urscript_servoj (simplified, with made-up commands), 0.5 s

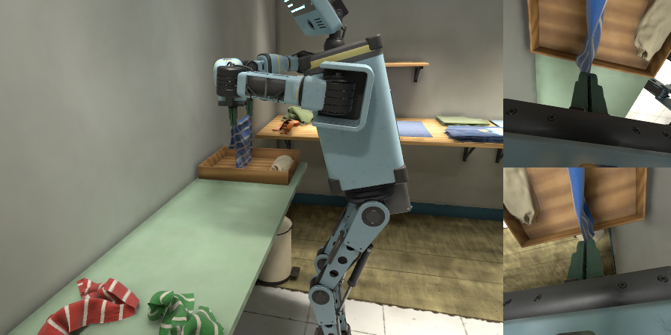R joints 123 58 -106 105 99 -87 -44, 458 -323 243, 0 0 -100, 100 -1 0, 2. L joints 111 -4 -90 73 96 -92 -14, 460 -90 245, 0 0 -100, -100 1 0, 2. Torso joints 486. Base. Camera -32 1307 548, 27 -91 -32, -96 -28 -3
right: servoj([2.1472, 1.0207, -1.8441, 1.8394, 1.7228, -1.5263, -0.7695])
right: rq_move(250)
left: servoj([1.9394, -0.0647, -1.5692, 1.2654, 1.6732, -1.6007, -0.2479])
left: rq_move(250)
set_torso([0.486])
set_base([0.000, 0.000, 0.0000])

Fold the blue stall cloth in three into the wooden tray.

right: servoj([2.0864, 1.0782, -1.8640, 1.9473, 1.6865, -1.4879, -0.7179])
right: rq_move(252)
left: servoj([1.8715, -0.0300, -1.5898, 1.3964, 1.6545, -1.5642, -0.1544])
left: rq_move(255)
